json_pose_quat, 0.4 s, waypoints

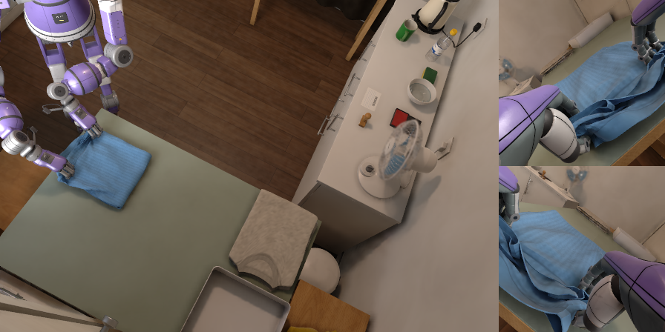R 568 -157 823, 13 15 -98, 64 75 20, 27, tips 15 27 124, 21 69 126, 4 69 125, -12 66 122. L 437 -27 820, 15 11 -98, -82 -54 -19, 10, tips 16 -40 120, 21 -63 123, 4 -67 124, -12 -66 122. Base. Camera 1332 50 2426, -31 29 -91, 37 91 16
{"right": {"position": [0.568, -0.157, 0.823], "rotation": [0.033, 0.344, 0.934, 0.093], "gripper": 0.027, "thumb": [0.015, 0.027, 0.124], "index": [0.021, 0.069, 0.126], "middle": [0.004, 0.069, 0.125], "ring": [-0.012, 0.066, 0.122]}, "left": {"position": [0.437, -0.027, 0.820], "rotation": [0.083, -0.876, 0.473, -0.043], "gripper": 0.010, "thumb": [0.016, -0.040, 0.120], "index": [0.021, -0.063, 0.123], "middle": [0.004, -0.067, 0.124], "ring": [-0.012, -0.066, 0.122]}, "base": [0.000, 0.000, 0.000]}

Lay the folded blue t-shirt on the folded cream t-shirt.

{"right": {"position": [0.571, -0.152, 0.822], "rotation": [0.048, 0.341, 0.930, 0.127], "gripper": 0.000, "thumb": [0.019, 0.062, 0.110], "index": [0.021, 0.049, 0.119], "middle": [0.004, 0.057, 0.121], "ring": [-0.012, 0.062, 0.122]}, "left": {"position": [0.441, -0.023, 0.820], "rotation": [0.111, -0.873, 0.471, -0.057], "gripper": 0.000, "thumb": [0.018, -0.060, 0.112], "index": [0.020, -0.046, 0.119], "middle": [0.004, -0.057, 0.122], "ring": [-0.012, -0.061, 0.121]}, "base": [0.000, 0.000, -0.001]}
